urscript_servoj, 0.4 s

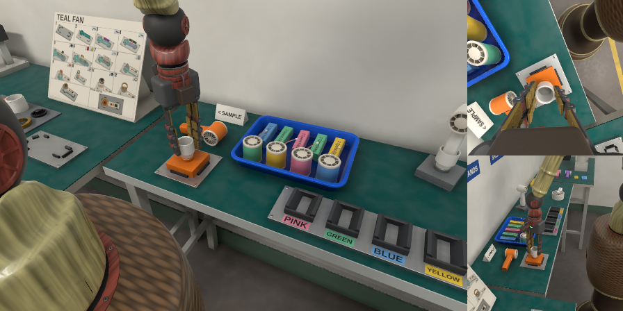R joints -14 12 39 106 1 23 128, 469 109 75, 0 1 -100, -91 42 0, 39. Torso joints 257. Camera -23 -287 515, 69 37 -62, 44 -89 -4
servoj([-0.2392, 0.2071, 0.6735, 1.8524, 0.0165, 0.4026, 2.2264])
rq_move(180)
set_torso([0.257])

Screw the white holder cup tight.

servoj([-0.2422, 0.2080, 0.6724, 1.8563, 0.0103, 0.3942, 2.9347])
rq_move(198)
